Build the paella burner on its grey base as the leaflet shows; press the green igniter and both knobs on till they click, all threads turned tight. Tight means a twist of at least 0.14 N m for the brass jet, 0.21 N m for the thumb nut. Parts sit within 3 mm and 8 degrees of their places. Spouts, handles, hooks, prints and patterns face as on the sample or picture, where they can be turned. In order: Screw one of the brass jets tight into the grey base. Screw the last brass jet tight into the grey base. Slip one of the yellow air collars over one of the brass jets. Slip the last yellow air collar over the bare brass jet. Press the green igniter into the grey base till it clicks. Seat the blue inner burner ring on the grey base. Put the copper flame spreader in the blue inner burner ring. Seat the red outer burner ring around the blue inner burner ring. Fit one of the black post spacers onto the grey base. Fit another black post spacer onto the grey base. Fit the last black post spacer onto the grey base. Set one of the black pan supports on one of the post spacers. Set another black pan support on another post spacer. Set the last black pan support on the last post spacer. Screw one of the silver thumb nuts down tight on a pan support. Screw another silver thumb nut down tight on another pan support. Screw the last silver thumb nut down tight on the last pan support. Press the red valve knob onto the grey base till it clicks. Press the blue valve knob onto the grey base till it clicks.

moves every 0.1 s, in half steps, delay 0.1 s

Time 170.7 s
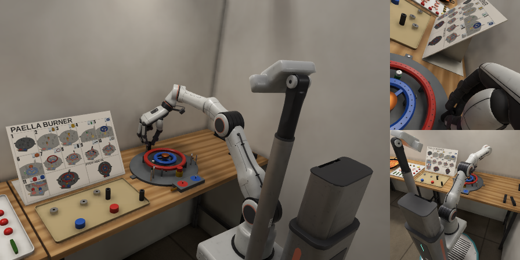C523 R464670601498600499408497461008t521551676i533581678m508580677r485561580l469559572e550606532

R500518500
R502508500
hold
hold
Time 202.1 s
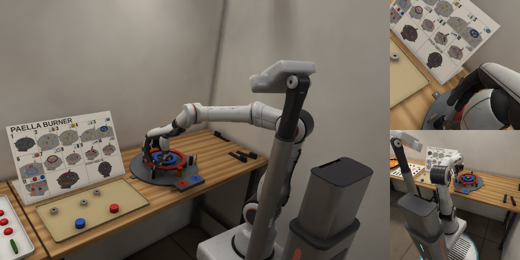C523 R476662544494600497412496547028t521541677i533591678m509591678r486557594l469556584e592579472

Rt500458502i494542502m499474455
Rt501452498i490545497m500479442
Rt501465495i492530494m501492456
Ri494515496m501497479
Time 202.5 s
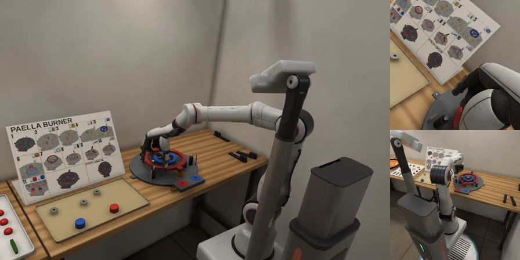C523 R476662544494600497412496547085t521494678i526640679m508562622r486557594l469556584e592579472

Rm501499492
Rm500501494
hold
R502498502t500501501i500494502
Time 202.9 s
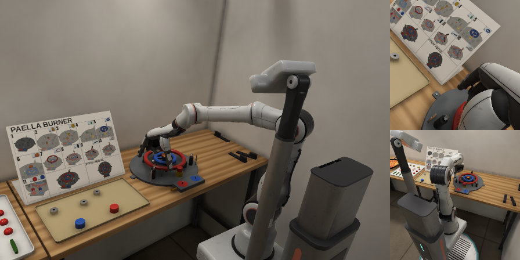C523 R476662544494600497412496547100t522484675i522649676m509561608r486557594l469556584e592579472

R502492502t500507502i500487502
R504482502t500512502i500483502
R523484512500502500500t500511501i500487500
R547492528500504500500t500511500i500490500
